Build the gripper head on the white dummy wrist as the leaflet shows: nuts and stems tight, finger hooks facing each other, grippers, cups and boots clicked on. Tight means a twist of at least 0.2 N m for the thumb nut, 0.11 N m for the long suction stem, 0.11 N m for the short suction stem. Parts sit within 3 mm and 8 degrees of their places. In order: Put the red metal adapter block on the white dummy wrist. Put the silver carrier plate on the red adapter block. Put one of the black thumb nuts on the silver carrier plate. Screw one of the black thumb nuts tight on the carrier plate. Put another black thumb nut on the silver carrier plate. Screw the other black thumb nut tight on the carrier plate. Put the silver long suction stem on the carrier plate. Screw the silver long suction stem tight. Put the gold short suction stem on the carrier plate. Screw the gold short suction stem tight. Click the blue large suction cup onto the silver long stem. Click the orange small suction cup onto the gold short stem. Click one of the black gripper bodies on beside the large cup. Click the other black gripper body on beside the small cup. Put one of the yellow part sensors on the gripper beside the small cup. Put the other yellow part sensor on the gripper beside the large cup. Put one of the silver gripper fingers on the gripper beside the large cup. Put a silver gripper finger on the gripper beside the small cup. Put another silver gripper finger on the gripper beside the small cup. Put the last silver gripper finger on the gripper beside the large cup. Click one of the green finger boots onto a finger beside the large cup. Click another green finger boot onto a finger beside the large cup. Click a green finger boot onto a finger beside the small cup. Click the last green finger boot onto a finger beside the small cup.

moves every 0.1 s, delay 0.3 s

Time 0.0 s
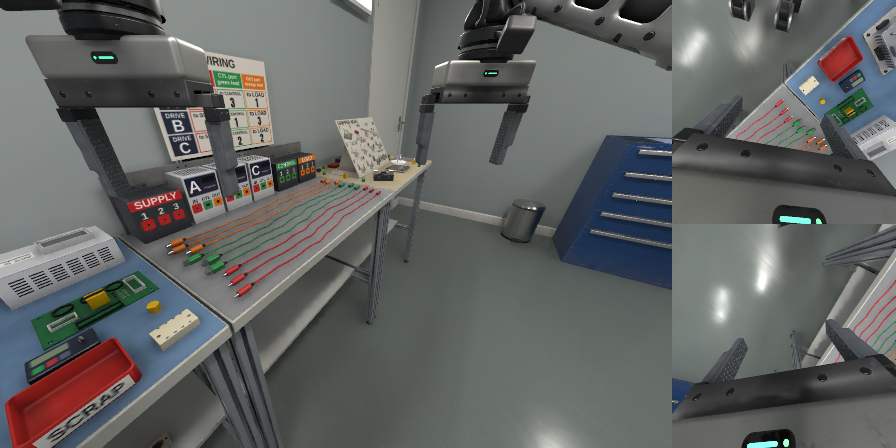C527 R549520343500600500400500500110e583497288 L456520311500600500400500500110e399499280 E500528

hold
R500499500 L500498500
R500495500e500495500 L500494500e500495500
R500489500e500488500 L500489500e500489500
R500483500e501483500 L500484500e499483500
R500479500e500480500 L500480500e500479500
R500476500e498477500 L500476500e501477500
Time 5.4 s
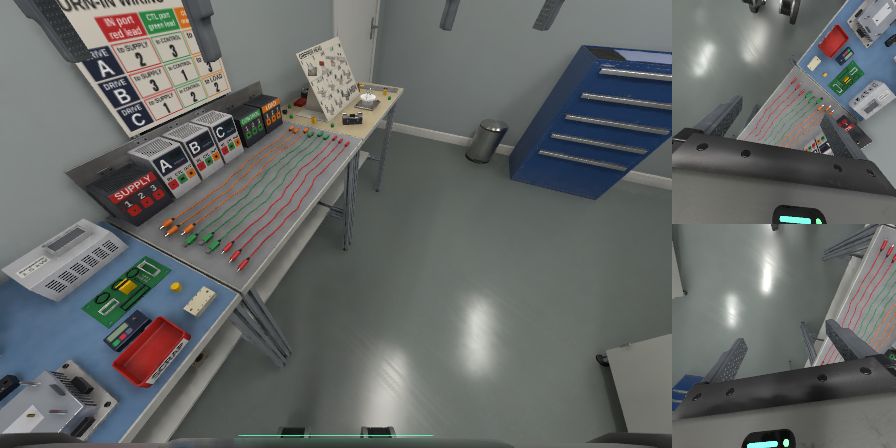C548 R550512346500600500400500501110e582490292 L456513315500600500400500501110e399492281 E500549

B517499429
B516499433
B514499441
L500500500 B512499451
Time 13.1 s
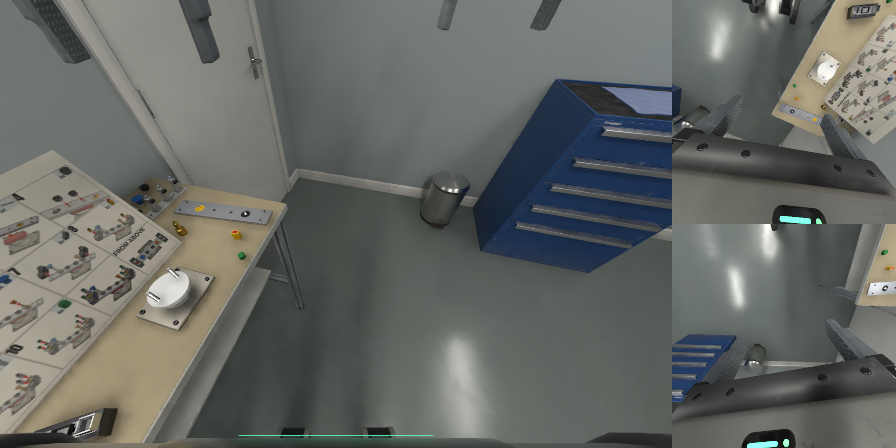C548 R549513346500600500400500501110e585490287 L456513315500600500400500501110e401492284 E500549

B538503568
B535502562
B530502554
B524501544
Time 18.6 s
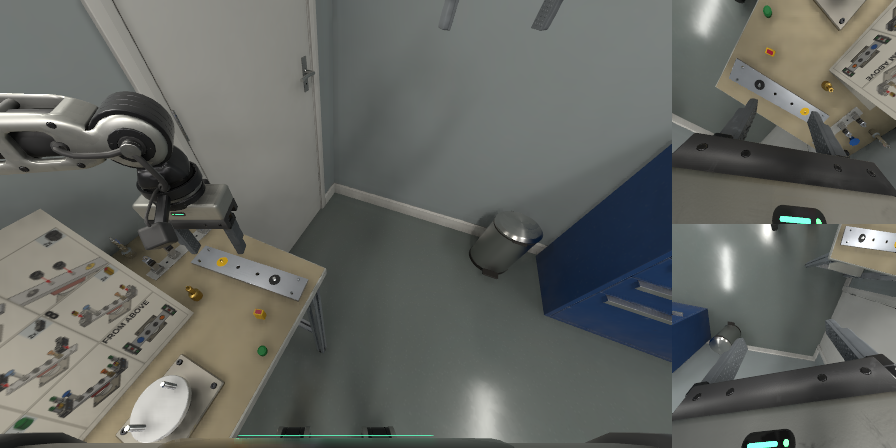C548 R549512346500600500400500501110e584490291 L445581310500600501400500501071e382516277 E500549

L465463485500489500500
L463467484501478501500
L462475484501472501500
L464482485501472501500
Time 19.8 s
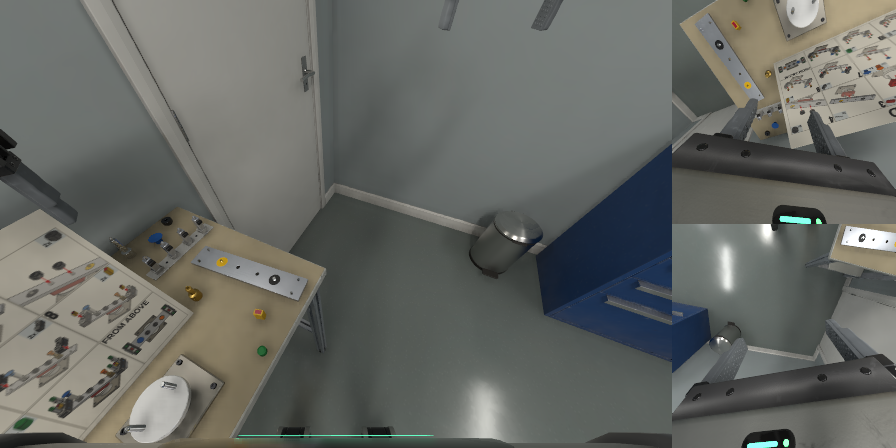C548 R549512346500600500400500501110e584490291 L410550294498600503414500450071e369526242 E500549

L492499496500492501500e500502494
Re500499500 L492499496500492501500e500496491
L492499497500493501500e501496489
L490499496500492501500e501497489
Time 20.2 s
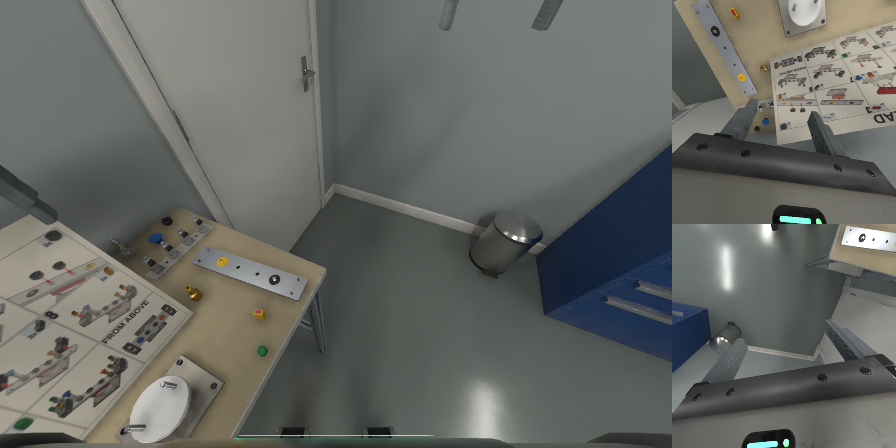C548 R549512346500600500400500501110e584490291 L406549293498600504420501440071e369528239 E500549

L489498496500491501500e501497488
L491499496500492500500e501499490
L492499497501492500500e501500491
L487500494501488501500e502498486
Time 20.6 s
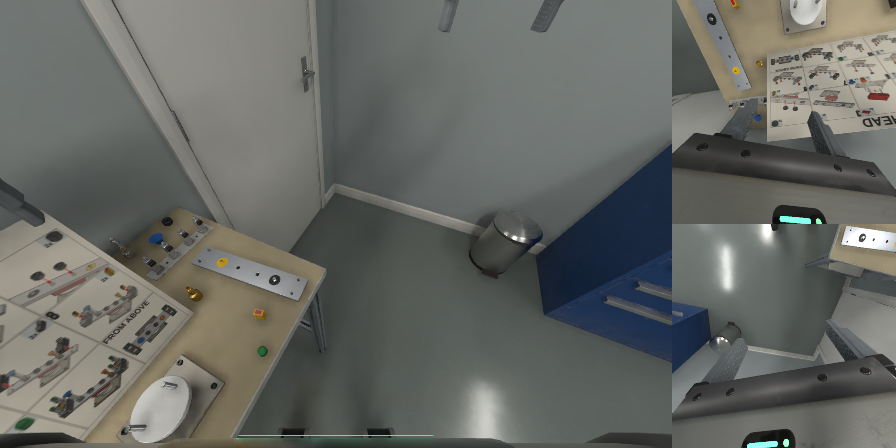C548 R549513346500600500400500501110e584490291 L402549291496600503427500431071e369527236 E500549

L477500490501479501500e503496478
L471500487501472501500e505491471
L469500486501470502500e506487468
L469499486500471502500e508482471
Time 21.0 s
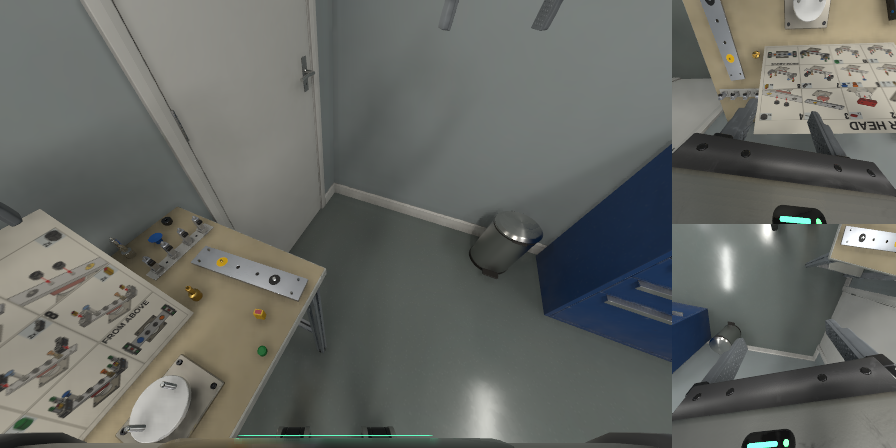C548 R549513346500600500400500501110e584490291 L397549289495600504438500421071e369526231 E500549

L470499486500471502500e511475471
L470500486500470502500e514469472
L470500485500470502500e516466476
L469500485500471502500e517466482
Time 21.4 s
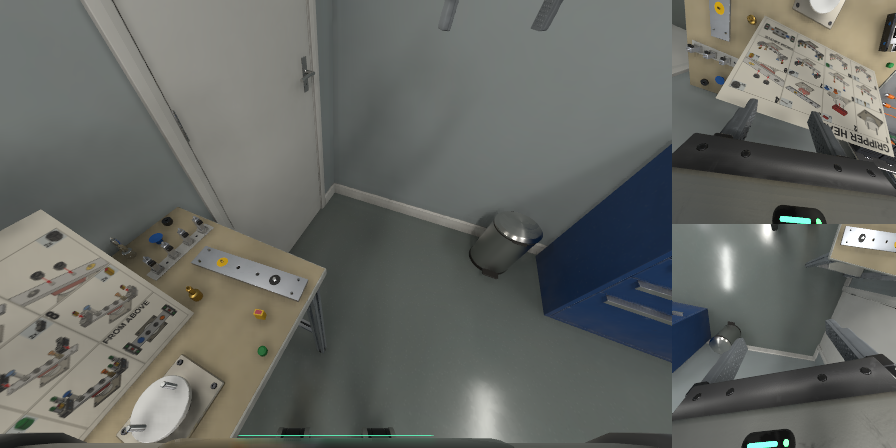C548 R549513346500600500400500501110e584490291 L384549284492600502477500403071e371521218 E500549

L469499485500471503500e514475488
L468499485499471502500
L467500485499471502500
L466501484499470502500
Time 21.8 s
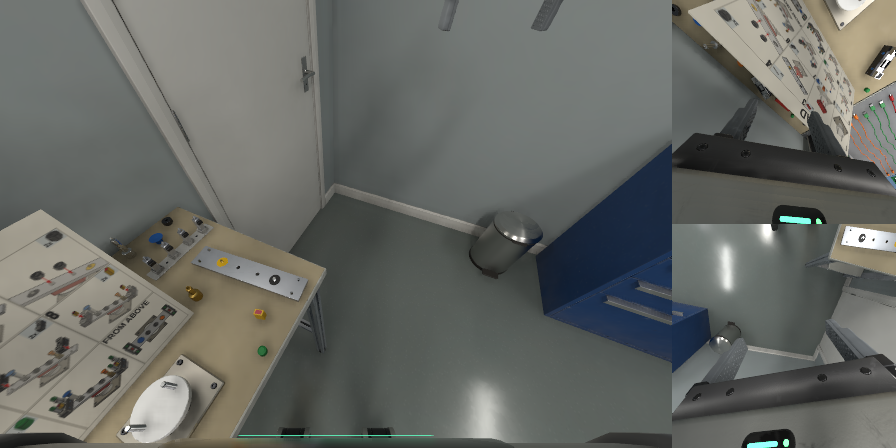C548 R549513346500600500400500501110e584490291 L371549277489599497522500402071e378507208 E500549

L465500482499470502500
L463500481499471502500
L461500481498472502500
L464500483498476501500
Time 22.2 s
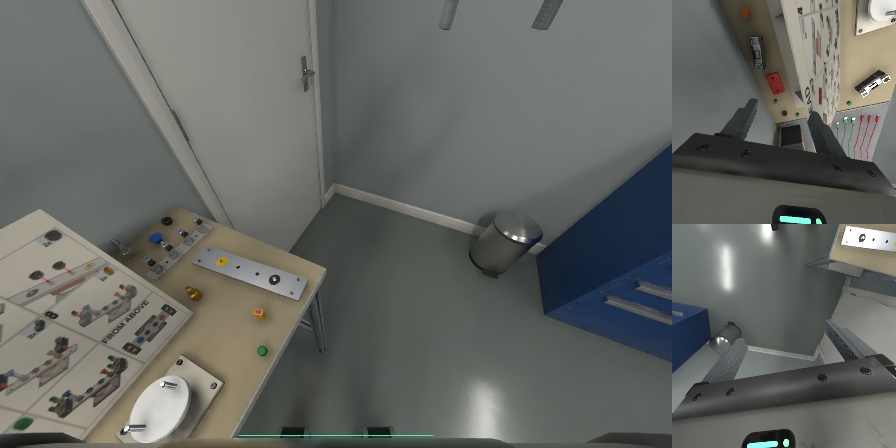C548 R549512346500600500400500501110e584490291 L357548271489599491562500422071e380502206 E500549

L472500487499483501500
L482500491500490501500
L492500496500496501500
hold
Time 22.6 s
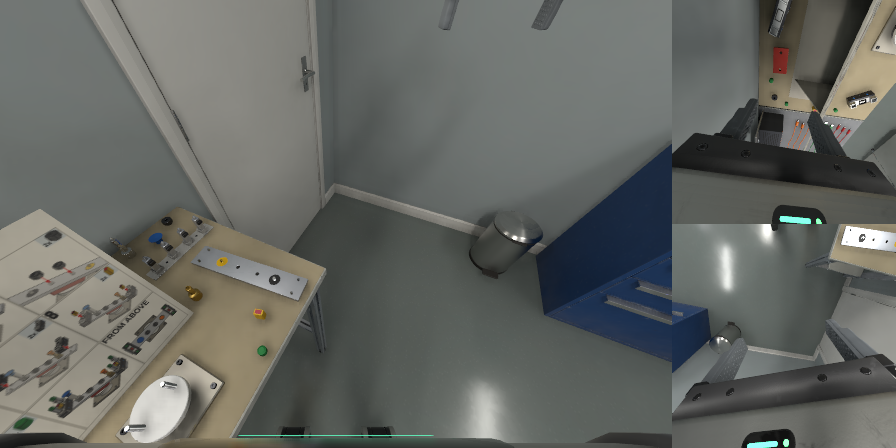C548 R549512346500600500400500501110e584490291 L340548263493599485589500453071e380500209 E500549

L500500501500500500500
hold
hold
hold
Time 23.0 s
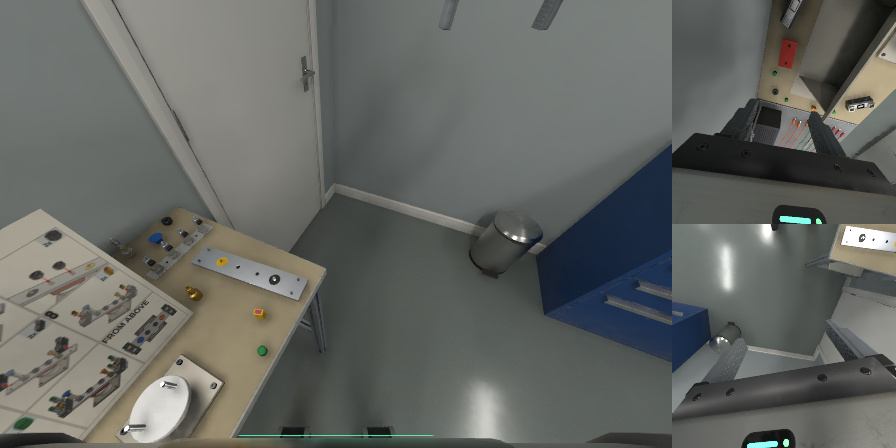C548 R549512346500600500400500501110e584490291 L335548261493598484593500462071e379500210 E500549

hold
L498516501502500499500
L496533502504500498500
L496544504505500498500
L497549504506500498500
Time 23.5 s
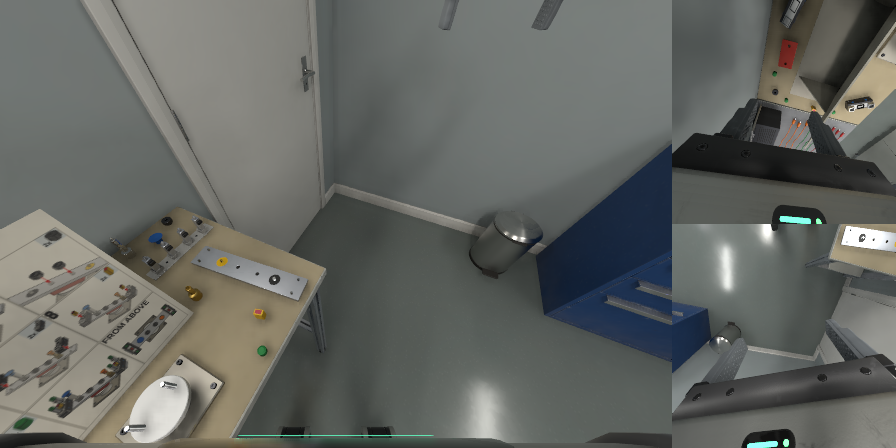C548 R549512346500600500400500501110e584490291 L335549261493599485593500462071e379500210 E500549

L498552504505501498500
L499551504504501498500
L500545503503500499500e495513502
L501538501503500500500e496512501
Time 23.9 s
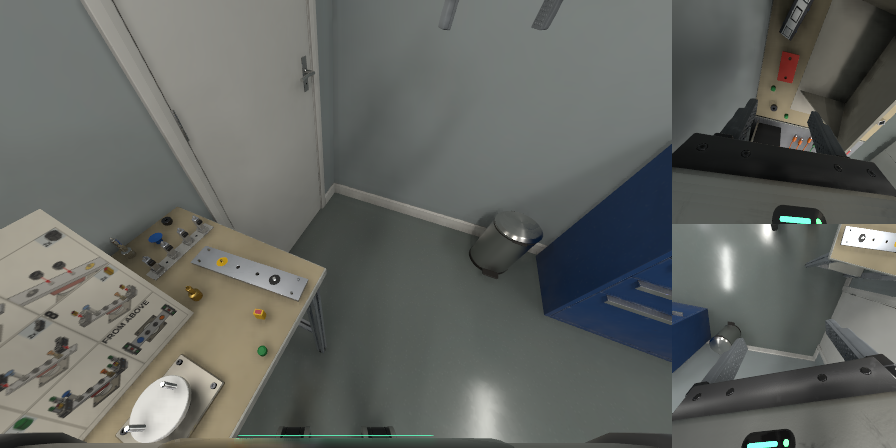C548 R549512346500600500400500501110e584490291 L334569262497600492593500462071e378505209 E500549

L502534500502500500500
L502531499501499500500
L502529499501499500500
L502529498
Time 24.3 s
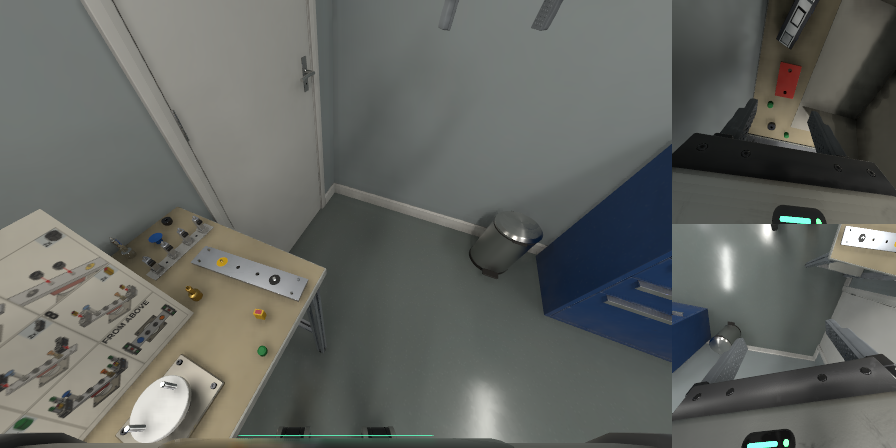C548 R549512346500600500400500501110e584490291 L334588263499600496592500461071e376511210 E500549

L503526497
L503522497500499500500
L502513498
hold
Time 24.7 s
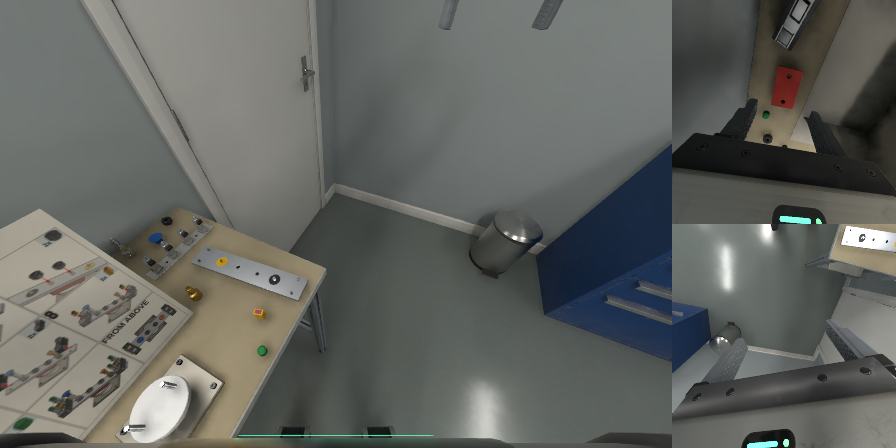C548 R549512346500600500400500501110e584490291 L335601263499600497593500462071e374513212 E500549

hold
hold
hold
hold
hold
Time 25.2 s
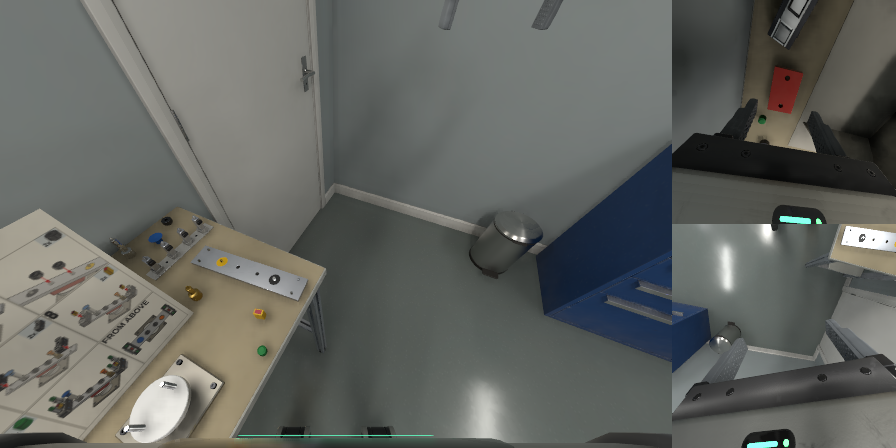C548 R549512346500600500400500501110e584490291 L336605262499600497593500463071e374514213 E500549

hold
Le500492505
Le499486512
Le500484514
L500500501e500486514
Le501485514
Le500487516
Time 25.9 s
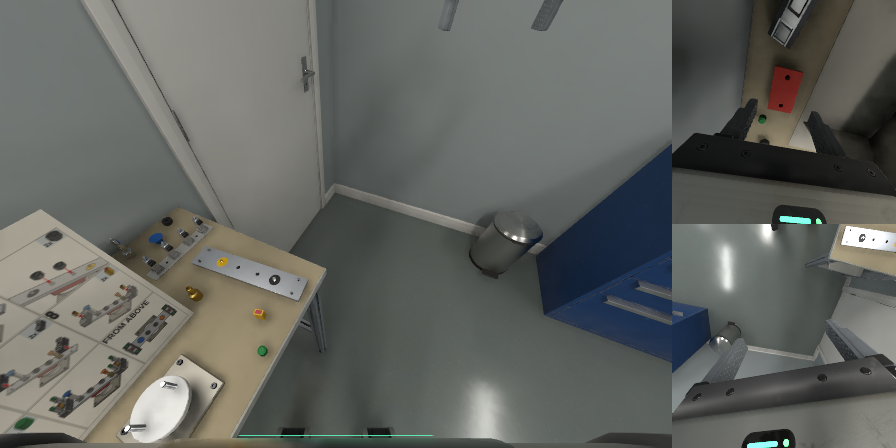C548 R549513346500600500400500501110e584490291 L336606262499600497593500463071e374511216 E500549

Le501488515
Le501489515
Le502489515
Le502490516
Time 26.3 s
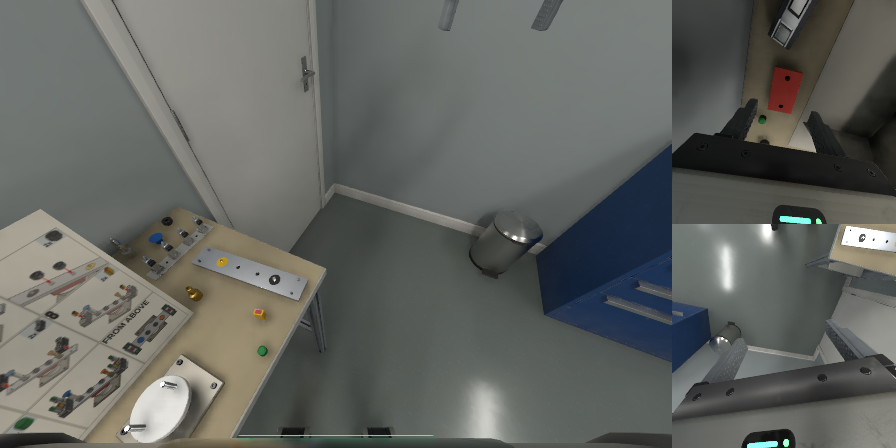C548 R549513346500600500400500501110e584490291 L336606262499600497593500463071e374505222 E500549

Le502491517
Le502491517
Le502492517
Le502493517
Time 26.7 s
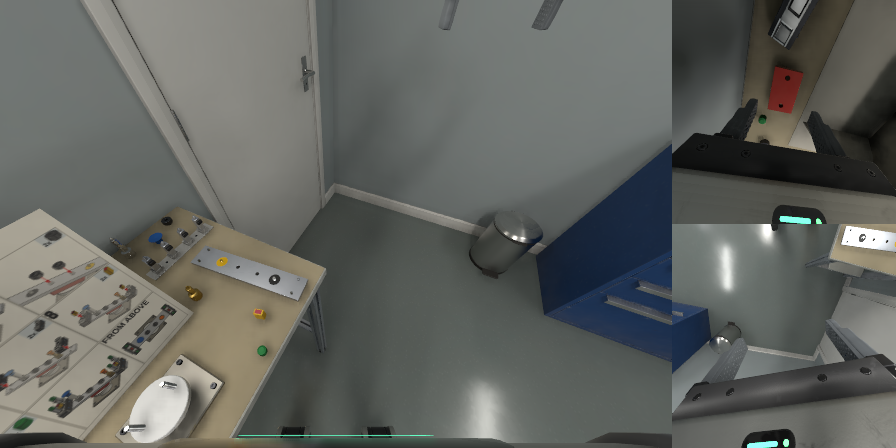C548 R549512346500600500400500501110e584490291 L336605262499600497593500463071e375500229 E500549

Le503494517
Le502496513
hold
hold
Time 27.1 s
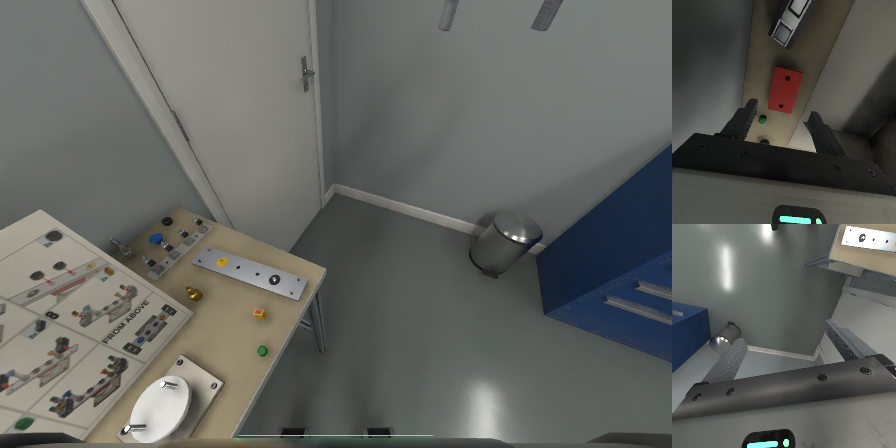C548 R549513346500600500400500501110e584490291 L336606262499600497593500463071e376497236 E500549

hold
L500514500
L500528500
L500536500500500499500
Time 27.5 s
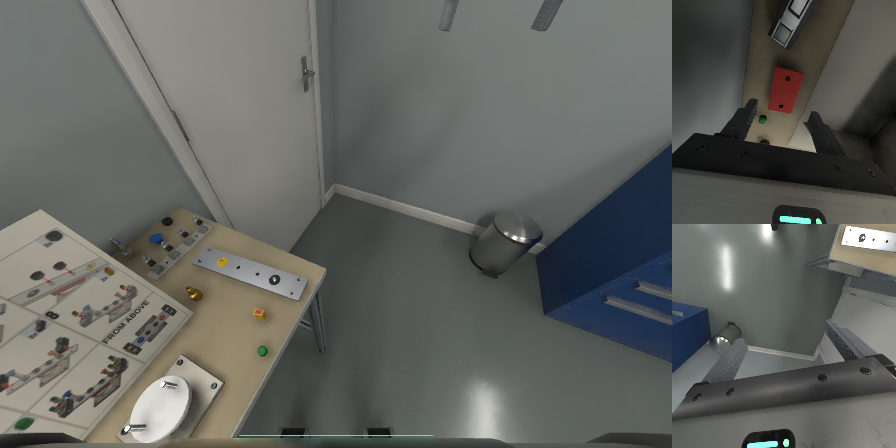C548 R549513346500600500400500501110e584490291 L336606262499600498593500463071e376496239 E500549

L499536500
L500530500501500500500
L500522500
L500512500
